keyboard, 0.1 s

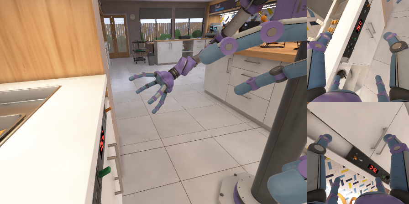R -60 289 729, -81 46 -36, 35 -11 -93, 195, tips 0 -110 179, 109 0 179, 0 109 179, -109 0 179. L 142 112 187, -73 63 27, 32 -4 95, 195, tips 0 110 179, 110 0 179, 0 -110 179, -110 0 179. Camera 1144, -1 41 91, 100 4 0

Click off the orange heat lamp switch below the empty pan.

R> a5 f9 s12 i2 e1 l3
